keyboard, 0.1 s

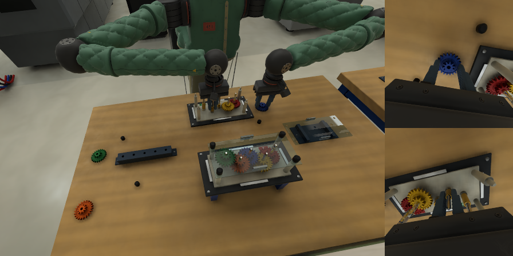R 60 541 533, 0 100 0, -99 0 -15, 14. L 289 564 562, -1 100 0, -100 -1 -9, 41. Camera 587, -4 79 61, 100 5 0

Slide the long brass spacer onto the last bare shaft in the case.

R> z10 L> x40
